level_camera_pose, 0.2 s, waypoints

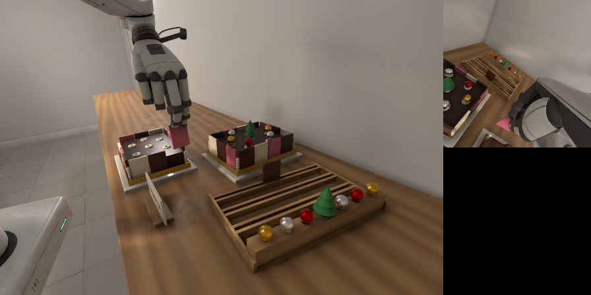R -123 153 533, 1 100 0, 49 -1 -87, 1, tips 21 54 176, 34 76 178, 9 77 177, -15 60 80, -31 60 73. Camera 1121, -3 41 91, 100 6 0
R469538383501600500549499413001t500500500i500500500m500500500r500500500l500500500

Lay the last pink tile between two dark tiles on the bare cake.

R465539385500600500549500413000t501510497i499495498m499496498l501499500
